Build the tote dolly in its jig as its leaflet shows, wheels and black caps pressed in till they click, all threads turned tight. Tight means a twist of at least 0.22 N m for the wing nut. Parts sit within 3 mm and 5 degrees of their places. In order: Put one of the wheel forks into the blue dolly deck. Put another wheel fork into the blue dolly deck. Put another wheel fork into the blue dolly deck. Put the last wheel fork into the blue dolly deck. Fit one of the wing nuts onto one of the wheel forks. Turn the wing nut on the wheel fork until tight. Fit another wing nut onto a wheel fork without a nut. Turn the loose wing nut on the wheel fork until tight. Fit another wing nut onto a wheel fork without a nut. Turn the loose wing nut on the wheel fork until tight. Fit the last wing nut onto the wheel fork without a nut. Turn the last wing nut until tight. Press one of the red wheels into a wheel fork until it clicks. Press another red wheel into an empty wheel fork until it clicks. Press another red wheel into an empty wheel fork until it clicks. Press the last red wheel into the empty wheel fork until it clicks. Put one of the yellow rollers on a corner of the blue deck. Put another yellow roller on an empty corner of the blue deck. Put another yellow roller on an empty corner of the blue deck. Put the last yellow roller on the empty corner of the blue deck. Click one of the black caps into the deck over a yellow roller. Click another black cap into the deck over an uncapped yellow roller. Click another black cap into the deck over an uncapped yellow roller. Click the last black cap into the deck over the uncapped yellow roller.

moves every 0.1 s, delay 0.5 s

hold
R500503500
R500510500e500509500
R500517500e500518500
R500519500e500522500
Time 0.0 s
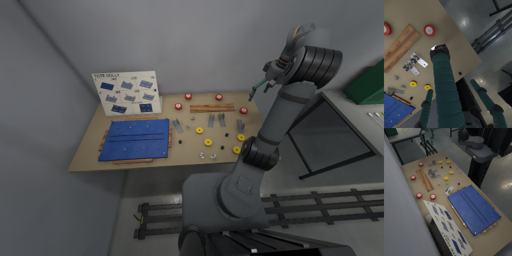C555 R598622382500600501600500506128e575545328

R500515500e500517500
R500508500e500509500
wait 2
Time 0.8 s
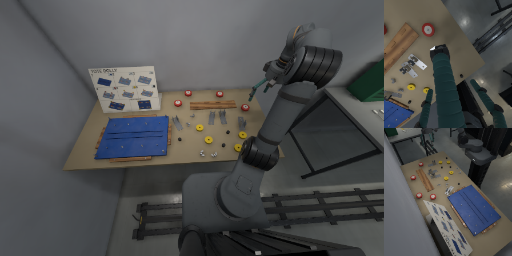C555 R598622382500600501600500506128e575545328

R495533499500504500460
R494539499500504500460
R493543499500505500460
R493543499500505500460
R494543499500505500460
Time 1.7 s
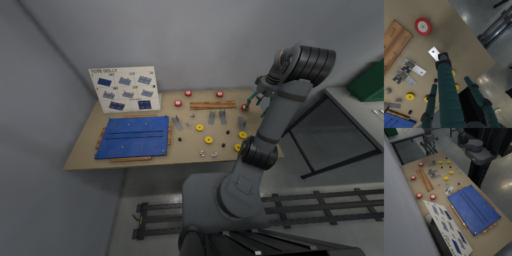C555 R594645382499600500600501497088e575547332

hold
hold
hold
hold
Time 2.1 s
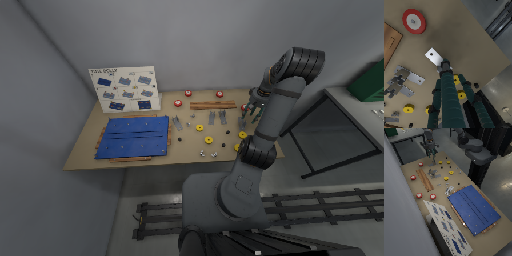C555 R592661381500600499600500490047e576550338

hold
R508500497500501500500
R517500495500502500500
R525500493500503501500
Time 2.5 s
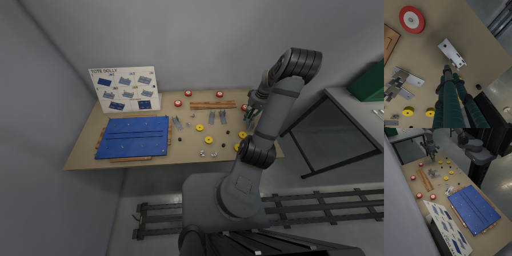C555 R592662381500600500600500491022e576550339

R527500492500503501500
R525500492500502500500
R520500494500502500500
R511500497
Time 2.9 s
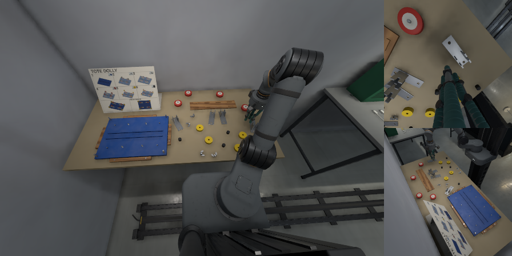C555 R597662380500600500599500489022e578551338

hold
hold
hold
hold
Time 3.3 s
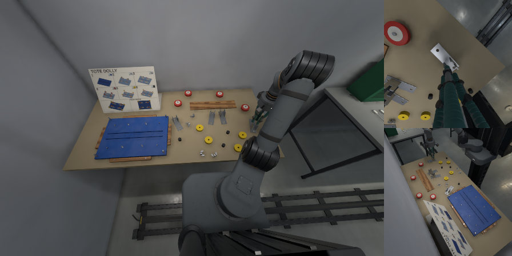C555 R606662377499600500599501485022e585552336

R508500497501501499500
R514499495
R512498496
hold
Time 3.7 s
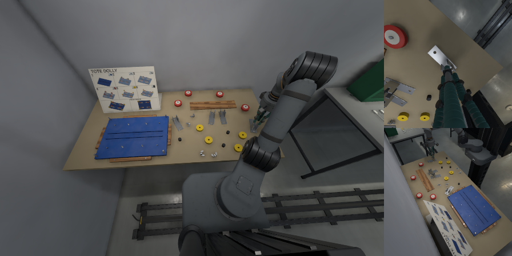C555 R607662377499600500599501485021e585552336

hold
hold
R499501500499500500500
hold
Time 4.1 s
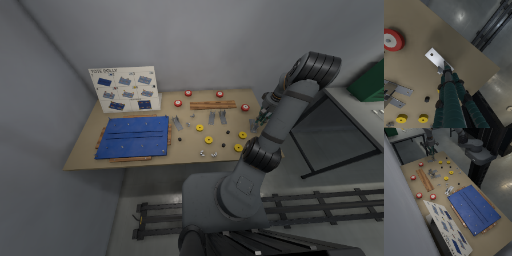C555 R611661375500600501599500484022e587552335

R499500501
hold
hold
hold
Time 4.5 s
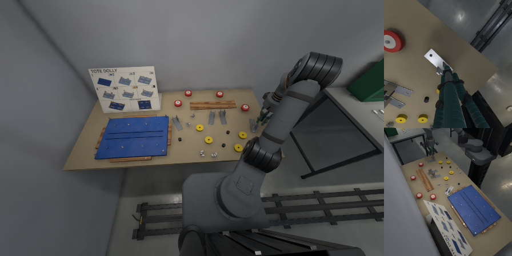C555 R611661375500600500599500484022e587552335

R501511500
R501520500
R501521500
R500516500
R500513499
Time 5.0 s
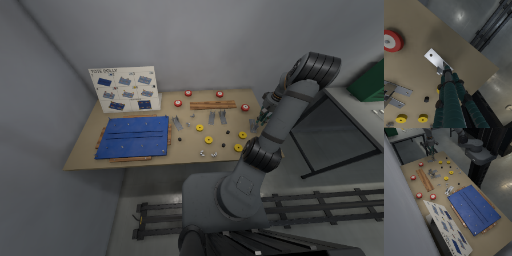C555 R611661376500600500599500484022e587552335

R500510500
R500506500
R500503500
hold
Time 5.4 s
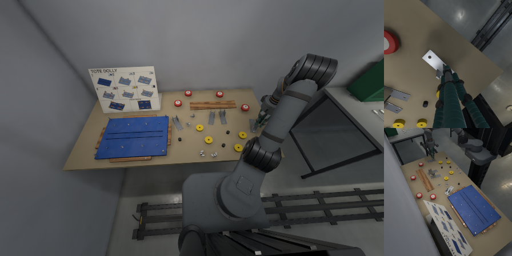C555 R611669375500600499599500484022e589555339

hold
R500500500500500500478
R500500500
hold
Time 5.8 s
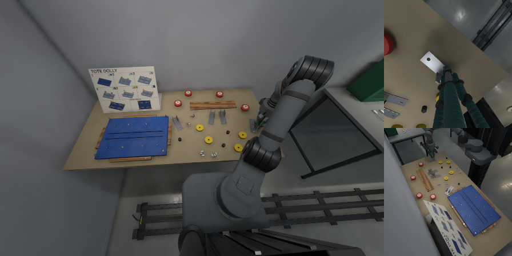C555 R611672375500600500599500484021e590557340

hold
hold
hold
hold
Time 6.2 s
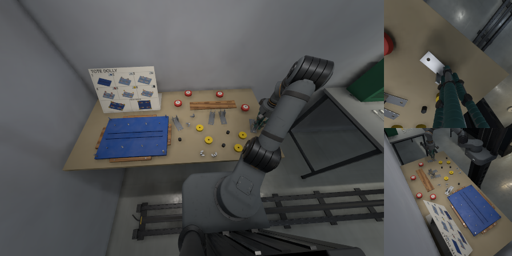C555 R611673375500600500599500484014e590557340

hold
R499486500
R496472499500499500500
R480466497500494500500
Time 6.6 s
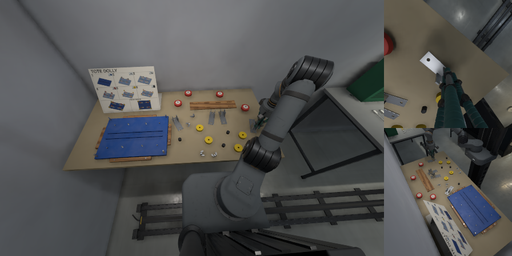C555 R611673376500600500599500484010e590557340

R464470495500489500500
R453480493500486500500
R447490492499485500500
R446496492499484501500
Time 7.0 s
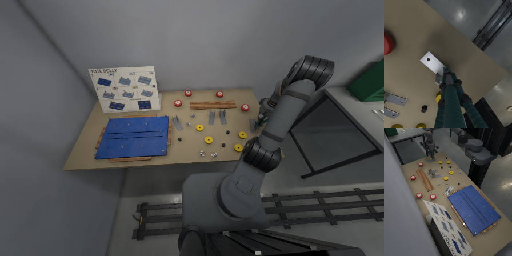C555 R611669375500600500599500484009e588554337

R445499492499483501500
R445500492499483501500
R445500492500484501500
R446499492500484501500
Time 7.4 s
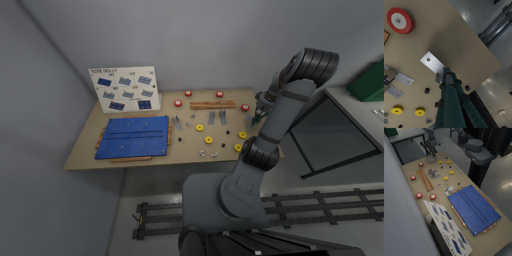C555 R595658373501600501600499501009e575546331

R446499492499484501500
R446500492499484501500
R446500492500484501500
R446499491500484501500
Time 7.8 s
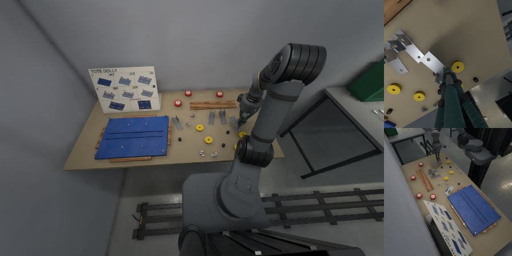C555 R571658370501600500597499526009e561542328

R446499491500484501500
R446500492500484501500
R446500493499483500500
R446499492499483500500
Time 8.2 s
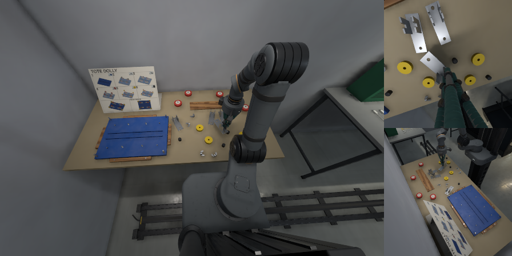C555 R547658366501600500587499549009e549541325

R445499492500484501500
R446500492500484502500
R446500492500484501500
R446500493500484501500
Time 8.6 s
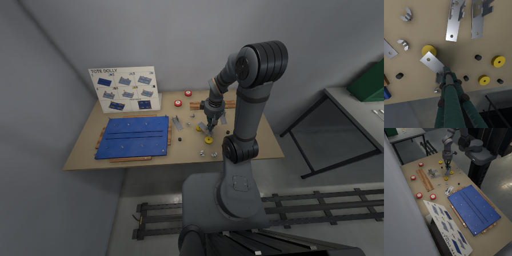C555 R523658362501600500573499569009e536541325

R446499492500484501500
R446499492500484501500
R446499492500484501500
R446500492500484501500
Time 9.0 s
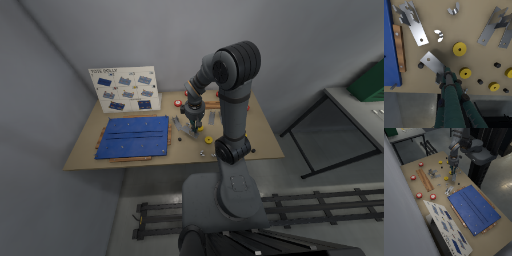C555 R500658359501600500553500585009e522542326

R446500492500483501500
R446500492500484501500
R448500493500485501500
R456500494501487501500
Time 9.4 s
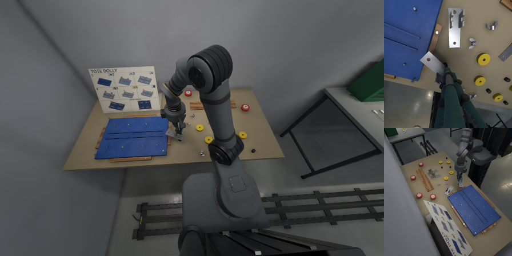C555 R476658355501600500531500595009e506546326

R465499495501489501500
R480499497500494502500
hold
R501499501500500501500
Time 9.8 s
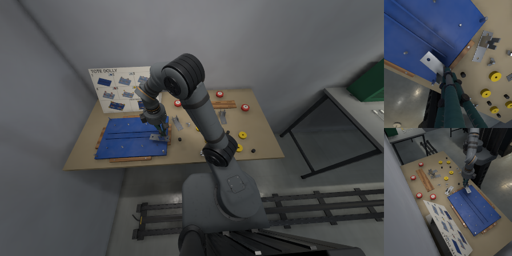C555 R452658351501600499507501600009e490552326

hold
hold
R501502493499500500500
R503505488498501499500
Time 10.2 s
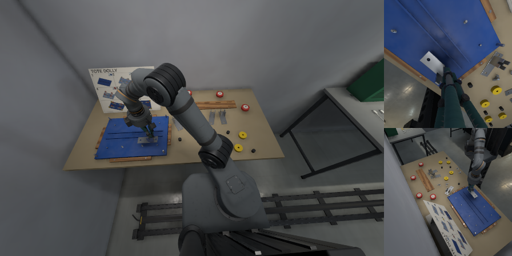C555 R440658350500600500494500600009e484554325

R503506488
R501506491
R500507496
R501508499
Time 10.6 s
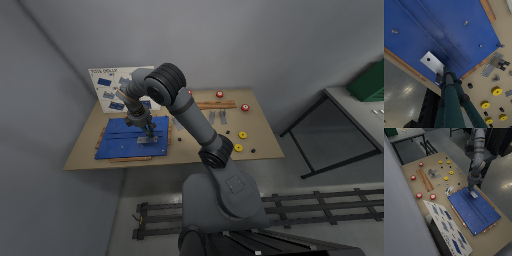C555 R440658349500600500494500600009e484554324

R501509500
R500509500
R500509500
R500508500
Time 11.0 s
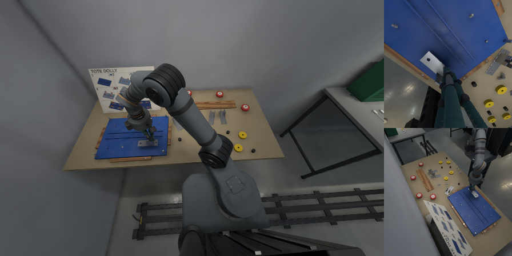C555 R440661345501600499495502600009e483555323

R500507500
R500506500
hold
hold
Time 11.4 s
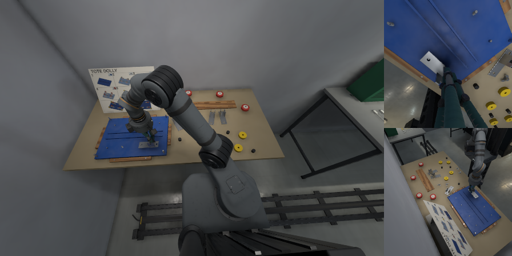C555 R441666345501600498495502600009e481556324

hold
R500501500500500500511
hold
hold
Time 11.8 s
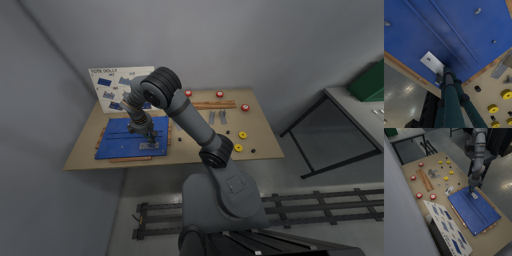C555 R440668345501600498495502600009e481557325

hold
hold
hold
R500486500
